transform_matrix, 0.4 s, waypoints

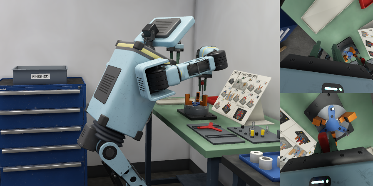R 485 38 165, 1 0 -100, -84 54 0, 17. L 455 359 306, 0 0 -100, 49 -87 0, 38. Base. Camera -628 -1768 487, 36 92 -17, 93 -36 1
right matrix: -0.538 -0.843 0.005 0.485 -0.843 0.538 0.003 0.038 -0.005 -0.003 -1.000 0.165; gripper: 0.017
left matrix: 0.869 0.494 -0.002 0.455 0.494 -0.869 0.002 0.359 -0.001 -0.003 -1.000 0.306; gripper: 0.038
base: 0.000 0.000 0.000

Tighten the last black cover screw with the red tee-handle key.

right matrix: -0.538 -0.843 0.003 0.485 -0.843 0.538 0.004 0.039 -0.005 0.000 -1.000 0.162; gripper: 0.008
